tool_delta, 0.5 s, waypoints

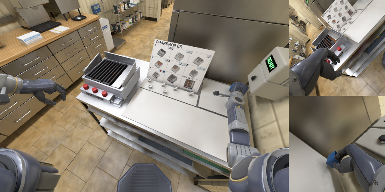R 637 584 513, 52 73 44, 38 -66 65, 0, tips 15 39 124, 23 53 125, 6 54 125, -10 42 56, -22 42 51. L -401 411 296, 1 100 0, -65 0 -76, 25, tips 15 -27 125, 24 -66 126, 7 -67 125, -10 -40 66, -21 -39 60. Base. Head 0 52. Camera 647, 0 79 61, 100 0 0

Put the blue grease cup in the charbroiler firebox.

R572464408504500499500t501511496i499495498m500493497r499501499l500500500 L500501500500500500501i500500500m500500500l500500500 B500500500
